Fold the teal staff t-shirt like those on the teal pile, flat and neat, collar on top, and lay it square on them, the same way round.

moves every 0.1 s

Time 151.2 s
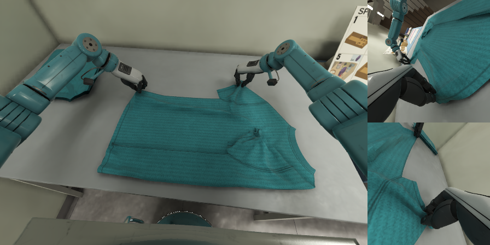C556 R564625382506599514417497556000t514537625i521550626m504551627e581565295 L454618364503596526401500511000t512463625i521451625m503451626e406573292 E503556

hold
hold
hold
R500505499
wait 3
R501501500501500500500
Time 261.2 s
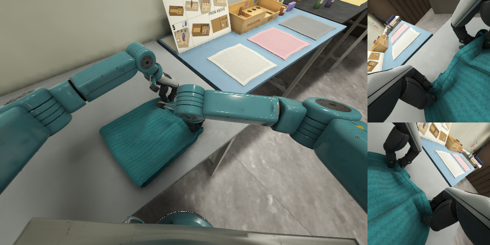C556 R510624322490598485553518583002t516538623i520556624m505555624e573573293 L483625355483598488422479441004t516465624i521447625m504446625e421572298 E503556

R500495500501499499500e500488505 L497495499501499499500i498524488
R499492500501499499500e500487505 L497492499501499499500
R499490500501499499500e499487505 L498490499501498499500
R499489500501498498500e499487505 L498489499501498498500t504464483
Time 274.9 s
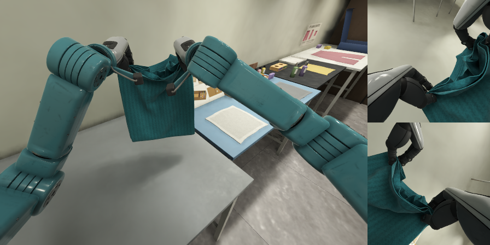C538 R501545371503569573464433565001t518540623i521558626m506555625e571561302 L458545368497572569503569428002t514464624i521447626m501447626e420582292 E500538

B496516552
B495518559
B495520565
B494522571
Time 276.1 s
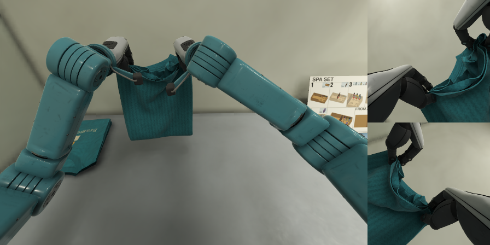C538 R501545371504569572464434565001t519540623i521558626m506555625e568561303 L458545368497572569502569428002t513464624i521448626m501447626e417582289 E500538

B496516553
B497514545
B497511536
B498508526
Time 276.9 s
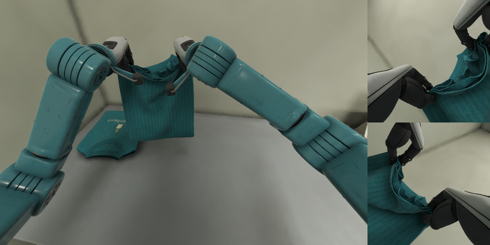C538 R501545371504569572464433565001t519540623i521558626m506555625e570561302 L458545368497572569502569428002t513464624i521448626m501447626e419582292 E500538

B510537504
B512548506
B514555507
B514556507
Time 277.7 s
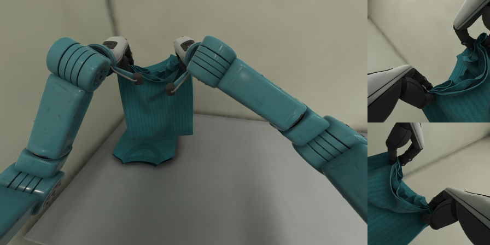C538 R501545371504569572463434565001t519540623i521558626m506555625e570561302 L458545368497572569503569428002t513464624i521448626m501447626e419582292 E500538

hold
hold
hold
hold
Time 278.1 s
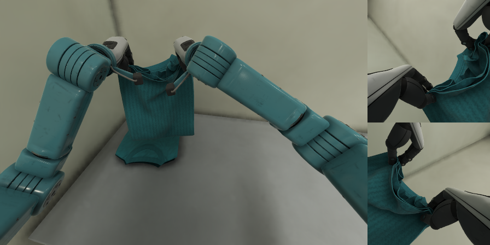C538 R501545371504569572464433565001t519540623i521558626m506555625e571561302 L458545368497572569502569428002t513464624i521448626m501447626e419582292 E500538

hold
hold
hold
hold
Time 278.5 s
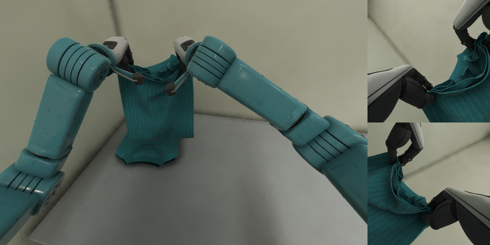C538 R501545371504569572464433565001t519540623i521558626m506555625e571561301 L458545368497572569502569428002t513464624i521448626m501447626e420582292 E500538

hold
hold
hold
hold
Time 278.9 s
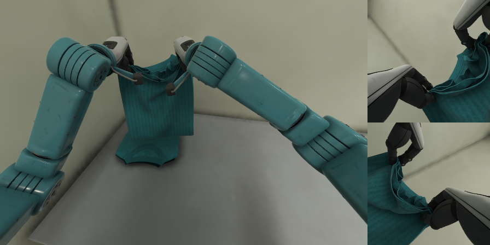C538 R501545371504569572464433565001t519540623i521558626m506555625e571561301 L458545368497572569502569428002t513464624i521448626m501447626e420582292 E500538

hold
hold
hold
hold
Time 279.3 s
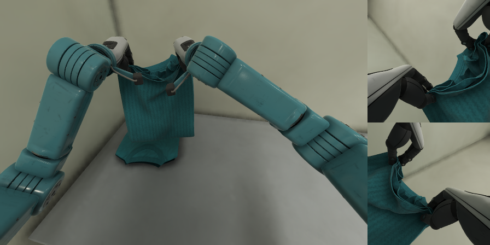C538 R501545371504569572464433565001t519540623i521558626m506555625e571561301 L458545368497572569502569428002t513464624i521448626m501447626e420582292 E500538

hold
hold
hold
hold
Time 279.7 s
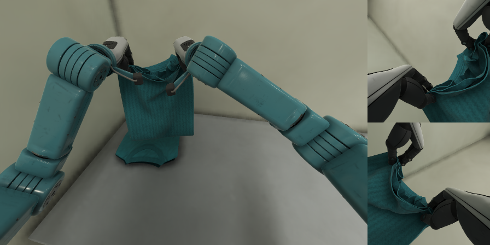C538 R501545371504569572464433565001t519540623i521558626m506555625e571561301 L458545368497572569502569428002t513464624i521448626m501447626e420582292 E500538

hold
hold
hold
hold
hold
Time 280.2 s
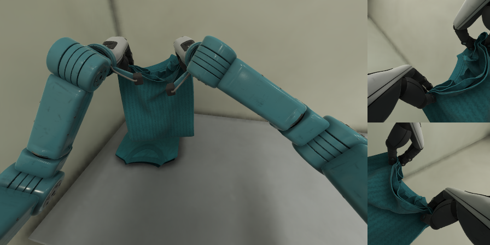C538 R501545371504569572464433565001t519540623i521558626m506555625e571561301 L458545368497572569502569428002t513464624i521448626m501447626e420582292 E500538

R501500503 L501500503
R503500506500501500500 L502500507500501500500
R504501508 L503501510
R504501509501501500500 L504501511501501500500
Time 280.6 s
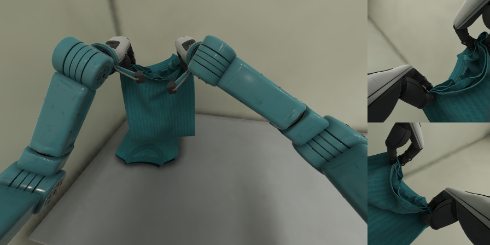C538 R502545373504569572464433566001t519540623i521558626m506555625e571561301 L459545371498572569502569428002t513464624i521448626m501447626e421582292 E500538

R505501510501501500500 L504500512
R506501511501502500500 L504500513501501500500
R506500512 L504501514501502500500
R505500512501501500500 L505501515501502500500
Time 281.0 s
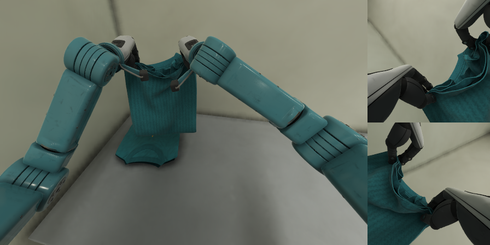C538 R505545379506568573466433565001t519540623i521558626m506555625e571561301 L461545377499571570500570429002t513464624i521448626m501447626e422581293 E500538

R506500513501502500500 L505501515501502500500
R506501513501502500500 L505501516
R506501514501502500500 L505501517501502499500
R507501514501502500500 L505500517
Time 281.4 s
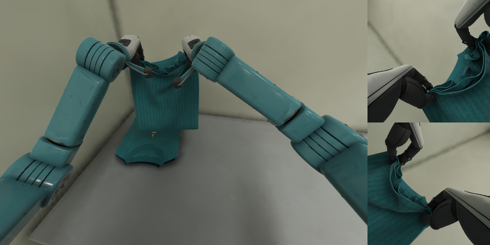C538 R507546385508567574468432566001t519540623i521558626m506555625e570561302 L463546384502571571498571429002t513464624i521448626m501447626e425579294 E500538

R507501514501502500500 L506501517501502500500
R507501514 L506501517502502500500
R507501515501502500500 L505501517502502500500
R507501515502502500500 L505501518501502500500
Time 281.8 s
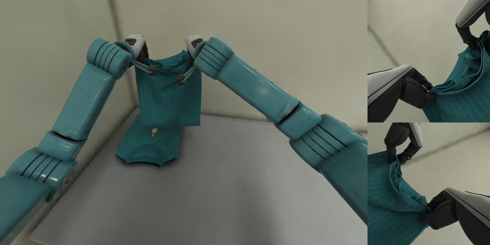C538 R510546391510566574469431566001t519540623i521558626m506555625e569560302 L466546392503569572496572431002t513464624i521448626m501447626e427577296 E500538

R507501514502502500500 L506501518501502500500
R507501514501502500500 L506500517e501488505
R507500514e497494501 L506501516501502500500e497485505
R506501514501502500500e498494501 L504500516e500487504
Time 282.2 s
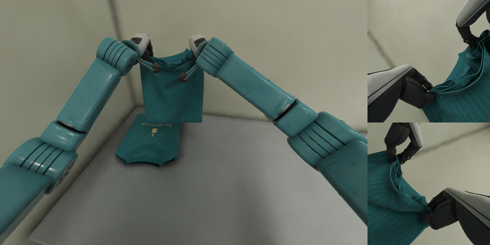C538 R513547397512565575471430566001t519540623i521558626m506555625e568559302 L468547399505569572494573431002t513464624i521448626m501447626e428572298 E500538

R506500513 L504500516501502500500e505490504
R506501512501501500500 L505501515e508492503
R506501512501502500500 L505500514501501500500
R505501511 L505501513501501499500
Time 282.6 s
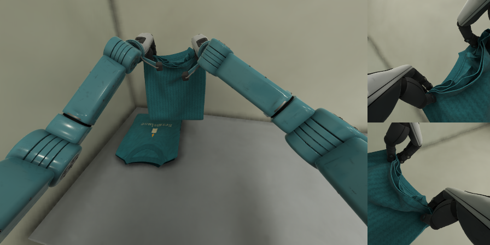C538 R515547402514564575473429565001t519540623i521558626m506555625e566557302 L470547405507568573493573432002t513464624i521448626m501447626e431568299 E500538

R505500510 L503501512501502499500
R505500509501501500500 L503500511
R504500508 L503500510501501500500
R503500507501501500500 L503500508
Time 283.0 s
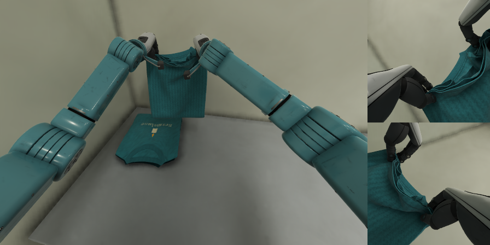C538 R517547406515564576474429565001t519540623i521558626m506555625e564556303 L471547410509567573492574433002t513464624i521448626m501447626e434565300 E500538

L502500505
hold
R500499500
hold
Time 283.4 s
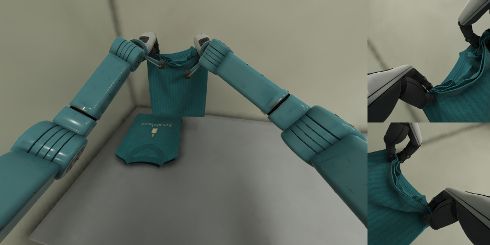C538 R518547407515563576474429565001t519540623i521558626m506555625e564556303 L472547411509567574492574433002t513464624i521448626m501447626e436564301 E500538

R500500500
hold
hold
hold
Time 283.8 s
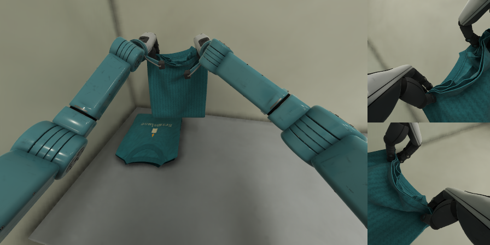C538 R518547407515563576474429565001t519540623i521558626m506555625e564556303 L472547411509567574492574433002t513464624i521448626m501447626e436564301 E500538

B503506501
B509518502
L497501501 B516533503
B521544504
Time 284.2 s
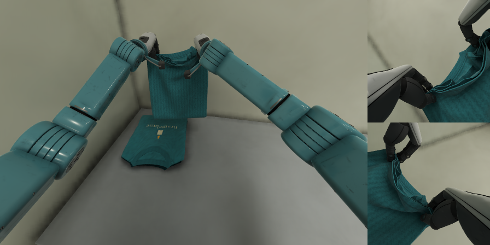C538 R518547407515563576474429565001t519540623i521558626m506555625e566556302 L472547411509567574492574433002t513464624i521448626m501447626e438564300 E500538

B522548505
B521545505
R502499499500501500500 B518536504
R502499499 B512523503
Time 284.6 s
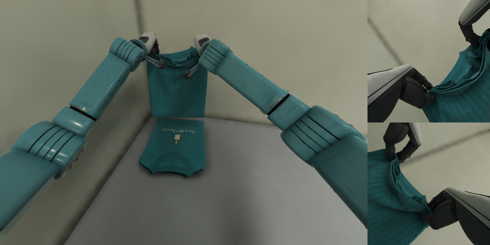C538 R518547407516564575474429565001t519540623i521558626m506555625e566556302 L472547411509567573492574433002t513464624i521448626m501447626e438564300 E500538

R502499499500500500500 B504509501
hold
R503498498
hold
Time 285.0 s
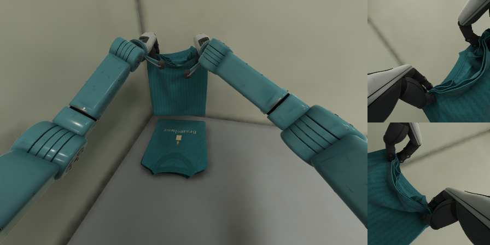C538 R518547407516564576474429565001t519540623i521558626m506555625e563556303 L472547411509567574492574433002t513464624i521448626m501447626e435564301 E500538

hold
hold
hold
hold
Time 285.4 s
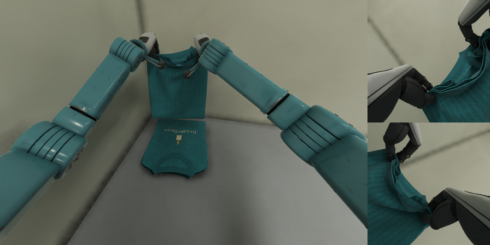C538 R518547407516564576474429565001t519540623i521558626m506555625e563556303 L472547411509567574492574433002t513464624i521448626m501447626e435564301 E500538

hold
hold
hold
hold
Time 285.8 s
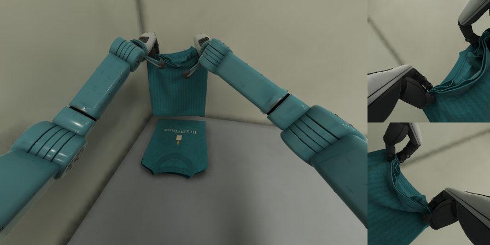C538 R518547407516564576474429565001t519540623i521558626m506555625e563556303 L472547411509567574492574433002t513464624i521448626m501447626e435564301 E500538

hold
hold
hold
hold
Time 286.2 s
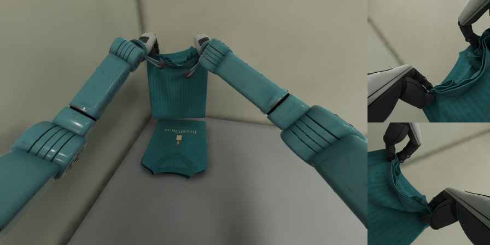C538 R518547407516564576474429565001t519540623i521558626m506555625e563556303 L472547411509567574492574433002t513464624i521448626m501447626e435564301 E500538

hold
hold
hold
hold
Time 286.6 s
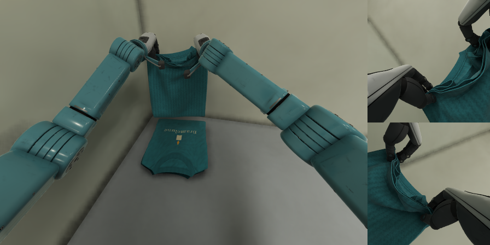C538 R518547407516564576474429565001t519540623i521558626m506555625e563556303 L472547411509567574492574433002t513464624i521448626m501447626e435564301 E500538

hold
hold
hold
hold
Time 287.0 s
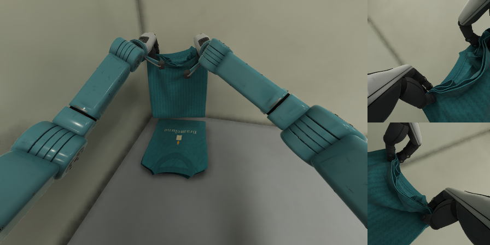C538 R518547407516564576474429565001t519540623i521558626m506555625e563556303 L472547411509567574492574433002t513464624i521448626m501447626e435564301 E500538

hold
hold
R500501501501500500500 L500501501501500500500
R501503503 L501502503
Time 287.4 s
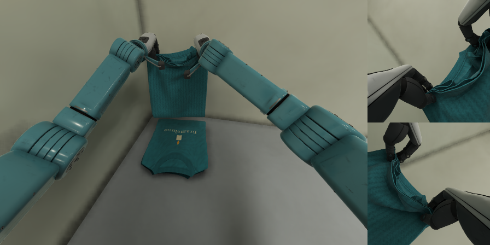C538 R518548407516563576474428565001t519540623i521558626m506555625e563556303 L472548411509567574492575434002t513464624i521448626m501447626e435564301 E500538

R501505505502500500500 L501504505502500500500
R502505505 L502504505
R501506505502500499500 L502505505502500500500
R502506506503500499500 L502504506503500499500
